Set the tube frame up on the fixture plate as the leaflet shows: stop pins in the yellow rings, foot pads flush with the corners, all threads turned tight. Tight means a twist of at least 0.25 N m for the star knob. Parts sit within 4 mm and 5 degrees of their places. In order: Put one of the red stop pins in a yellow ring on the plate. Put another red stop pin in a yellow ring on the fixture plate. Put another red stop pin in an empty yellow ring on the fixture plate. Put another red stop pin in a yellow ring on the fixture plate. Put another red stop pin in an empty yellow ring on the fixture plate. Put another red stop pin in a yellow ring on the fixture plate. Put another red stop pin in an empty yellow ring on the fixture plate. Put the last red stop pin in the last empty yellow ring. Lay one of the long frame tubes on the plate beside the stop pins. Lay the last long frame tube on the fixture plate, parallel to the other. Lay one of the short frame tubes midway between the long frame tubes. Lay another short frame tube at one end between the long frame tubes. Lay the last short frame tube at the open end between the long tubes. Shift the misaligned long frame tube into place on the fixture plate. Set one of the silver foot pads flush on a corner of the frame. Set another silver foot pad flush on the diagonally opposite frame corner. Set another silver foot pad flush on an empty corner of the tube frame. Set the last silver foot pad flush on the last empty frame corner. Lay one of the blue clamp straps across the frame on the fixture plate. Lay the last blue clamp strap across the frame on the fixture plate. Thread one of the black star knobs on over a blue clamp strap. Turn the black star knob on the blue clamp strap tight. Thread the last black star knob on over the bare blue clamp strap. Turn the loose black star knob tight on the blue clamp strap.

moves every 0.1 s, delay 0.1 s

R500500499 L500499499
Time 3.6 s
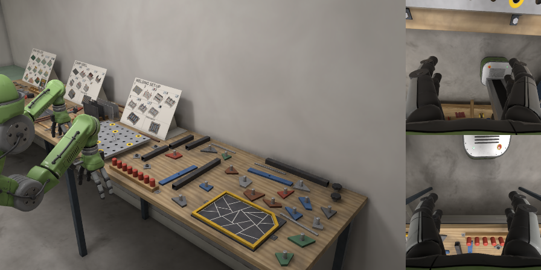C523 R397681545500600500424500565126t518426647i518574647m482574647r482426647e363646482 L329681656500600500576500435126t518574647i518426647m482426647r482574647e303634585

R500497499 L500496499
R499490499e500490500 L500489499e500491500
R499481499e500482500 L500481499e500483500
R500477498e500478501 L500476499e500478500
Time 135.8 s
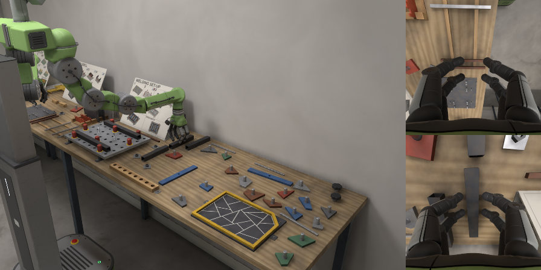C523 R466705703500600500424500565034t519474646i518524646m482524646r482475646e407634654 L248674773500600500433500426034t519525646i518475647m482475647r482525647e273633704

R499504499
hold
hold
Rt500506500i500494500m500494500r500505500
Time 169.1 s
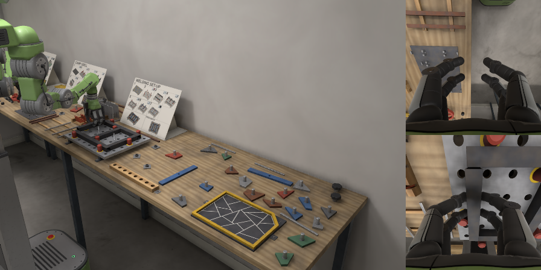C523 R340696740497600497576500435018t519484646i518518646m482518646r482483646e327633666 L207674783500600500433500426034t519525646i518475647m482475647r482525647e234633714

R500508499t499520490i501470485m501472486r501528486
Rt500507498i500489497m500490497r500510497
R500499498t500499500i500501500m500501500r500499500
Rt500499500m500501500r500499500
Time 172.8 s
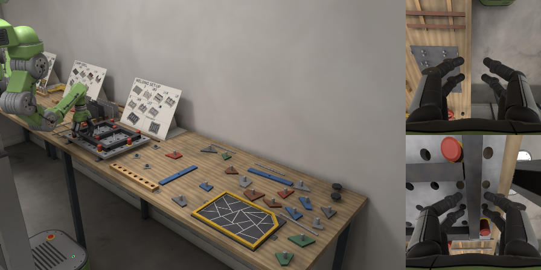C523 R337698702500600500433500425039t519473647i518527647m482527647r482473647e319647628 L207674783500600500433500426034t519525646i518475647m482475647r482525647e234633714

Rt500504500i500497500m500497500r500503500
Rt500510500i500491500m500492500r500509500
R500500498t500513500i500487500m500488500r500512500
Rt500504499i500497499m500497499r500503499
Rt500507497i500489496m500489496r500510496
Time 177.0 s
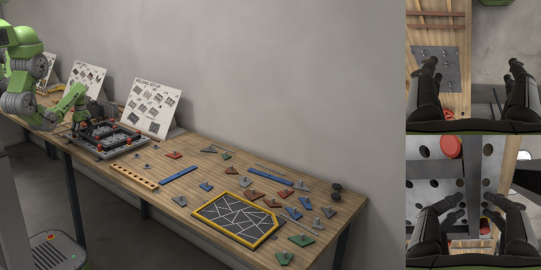C523 R336698702500600500434500425037t519474647i518527647m482526646r482474646e319647628 L207674783500600500433500426126t519574646i518426647m482427647r482573647e234633714

R500495499 L504500501500503500500t500490501i500506500m500505500r500495500
R500488499 L511502506500509500500t500487501i500511500m500511500r500489500
R502476499500501500500 L520505513500516500500t500489500i500511500m500511500r500489500
R505463498500503500500 L528506518500522500500t500492499i500510499m500511499r500490499
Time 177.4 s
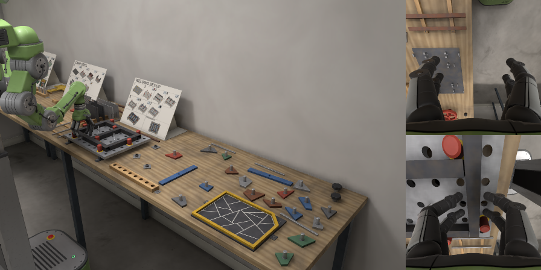C523 R336694702500600500433500425037t519474647i518527647m482526646r482474646e319644629 L210675785500600500426500432113t518564647i518435647m482435647r482565647e234634716

R515457498500505500500 L532508521500525500500t500495499i500510499m500511499r500490499
R530460496500505500500 L534508522501527500500t500495500i500510500m500511500r500490500
R543470496500506500500 L534508522501527500500t500495500i500511500m500512500r500489500
R550482495499506500500e513492517 L534508522501527500500t500493500i500512498m500513496r500488498e505502509
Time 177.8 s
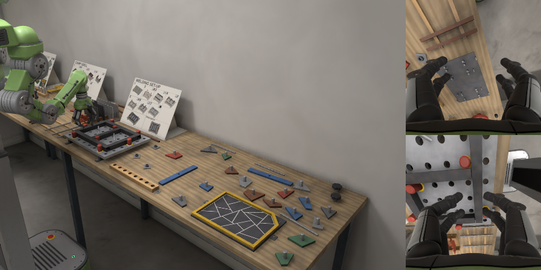C523 R345677702500600501429500430037t519473647i518527647m482526646r482474646e321636633 L224679795500600500407500464094t518557647i518447647m482448646r482553647e238636723

R554491495499506500500 L534508522501526500500t500492500i500511495m500512493r500489495
R556496495500506500500 L534507522500526500500t500492500i500512489m500513487r500488489
R556499494500506499500 L533507522500527500500t500492498i500513486m500512488r500487486
R556500494500506499500 L533508522501527499500t500492494i500511489m500509491r500489489
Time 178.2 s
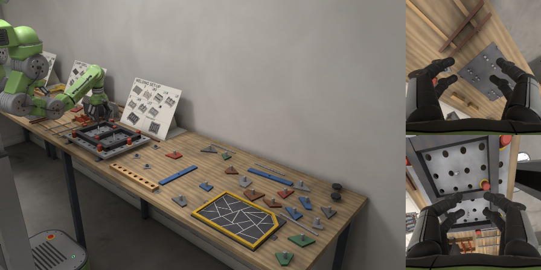C523 R369674700499600500422499437037t519473647i518527647m482526646r482474646e329634640 L239682805499600499400499504068t518547647i518463639m482465637r482537639e242635731

R555500491500506499500 L532509521501526499500t500491491i500503494m500503496r500497494
R553500486500506499500 L532510520501525499500t500490488i500503498m500502499r500498498
R549500477500506499500 L528511517501523500500t500489490r500498500
R544500467500506499500 L524512515501521500500t500493498i500504499m500503499r500496499
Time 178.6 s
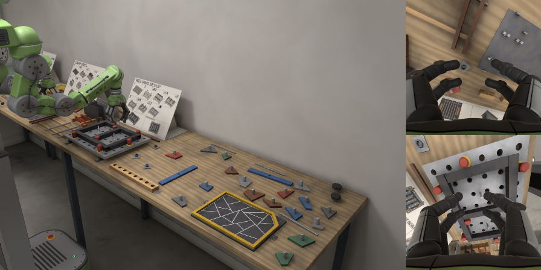C523 R392674696499600500417499444037t519473647i518527647m482526646r482474646e340632645 L253687815500600499409500541048t518534635i518470631m482471631r482530631e247635740

R535500458500506499500 L519512511501518500500t500500504i500508497m500508497r500491497
R524500451500506499500 L514513508501515500500t500504502i500501500m500499500r500499500
R515499446500506499500 L508513504501511499500t500499495i500498501m500498501r500502501
R508499444500506499500 L503512501501507499500t500496494
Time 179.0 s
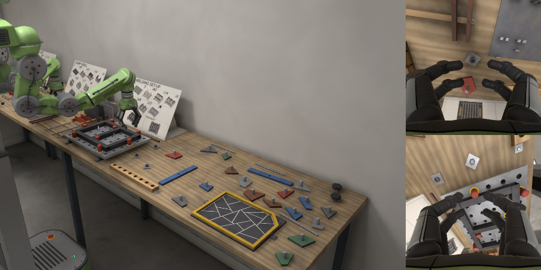C523 R406674678499600500412499452037t519473647i518527647m482526646r482474646e342632638 L260693820499600499422500563042t518533636i518475629m482475630r482525630e250636744

R504500444500506499500 L500509500
R503500444499506500500 L500505500t500501500i500503499m500503499r500497499
R504500444499506500500 Lt500499500i500499500m500499500r500501500
R504500444499506500500 Li500499500m500499500r500501500
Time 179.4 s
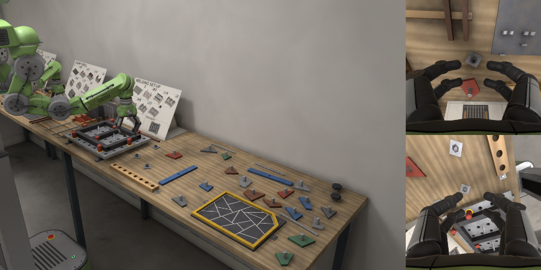C523 R409674654500600501408500460037t519473647i518527647m482526646r482474646e338632630 L261697821500600500425500566040t518530631i518473630m482474630r482526630e250637744

R504500443499506500500
R504500443499506500500
R504500444499506500500
R504500445499506500500
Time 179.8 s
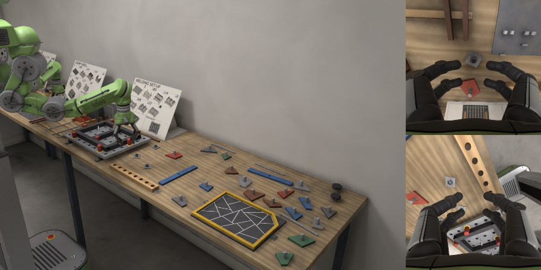C523 R411674630500600501405500469037t519473647i518527647m482526646r482474646e337631625 L261697821500600500425500566040t518528631i518472630m482472630r482528630e250637744

R503500452499505500500
R502500463499504500500
R501500476499503500500
R500500489
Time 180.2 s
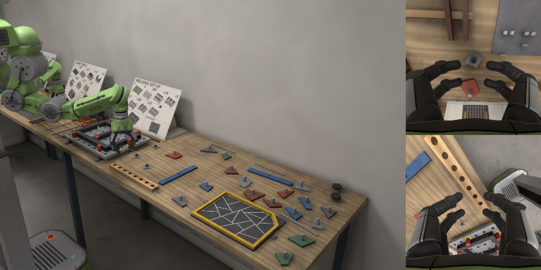C523 R412674611499600501403500475037t519473647i518527647m482526646r482474646e339631622 L261697821500600500425500566040t518528631i518472630m482472630r482528630e250637744

hold
hold
hold
hold
